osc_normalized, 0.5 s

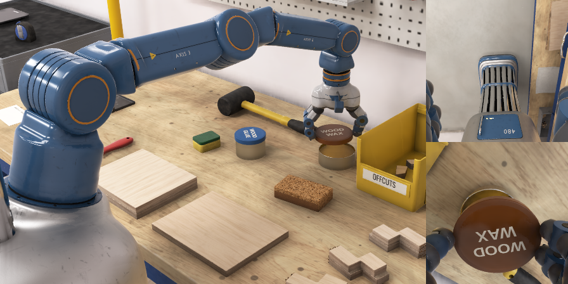R 3 -810 987, 1 0 -100, 77 64 1, 80, tips 0 -52 115, 15 50 117, -15 51 117. L 517 -7 1237, 0 0 -100, 0 -100 0, 115, tips 0 72 116, 15 -71 117, -15 -71 117. Camera -808 265 1656, 67 -58 -46, -68 -73 -6

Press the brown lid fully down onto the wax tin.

[-0.049, -0.001, -0.095, -0.060, 0.006, 0.001, -0.14, 0.000, 0.000, 0.000, 0.000, 0.000, 0.000, 0.000, 0.000, 0.000, 0.000, 0.000, 0.000, 0.000, 0.000, 0.000, -1.00, 0.000, 0.000, 0.000, 0.000, 0.000, 0.000, 0.000, 0.000, 0.000]
